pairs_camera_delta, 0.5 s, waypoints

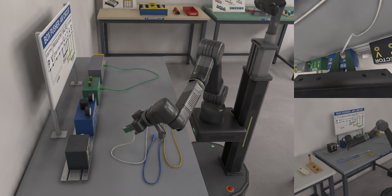R -82 132 1089, -66 39 64, -47 46 -75, 13. Base. Camera 791, 3 -85 -53

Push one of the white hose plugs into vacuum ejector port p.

position x=-69 y=+88 z=-82 rotation rx=+0.8 ry=-25.1 rz=-16.1 grip=-13 | base forward=+0 left=+0 turn_left=+0.0
